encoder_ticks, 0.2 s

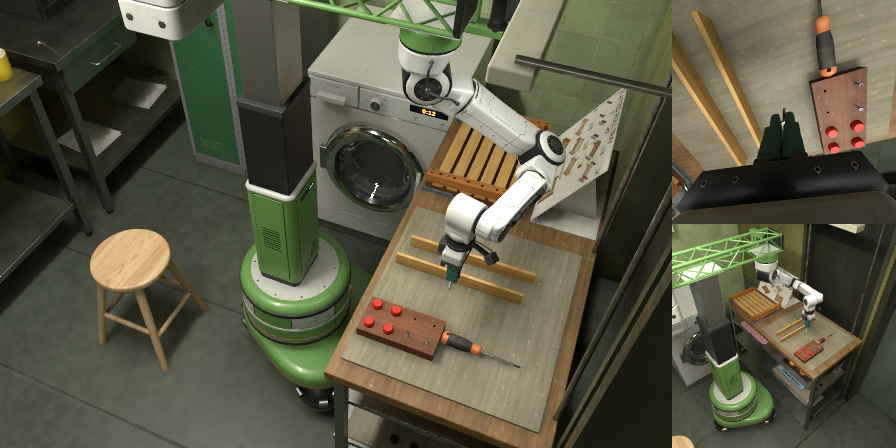R joints -22 57 103 125 -56 -99 82, 517 -231 1006, 0 -1 -100, -10 -99 1, 7. Torso joints 605. Base. Camera 673 -1287 2311, -28 62 -73, 91 40 -1
1800,2701,3217,3472,1410,925,2978,7,605,0,0,2048

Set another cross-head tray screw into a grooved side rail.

1714,2706,3248,3515,1418,918,2824,0,605,0,0,2048
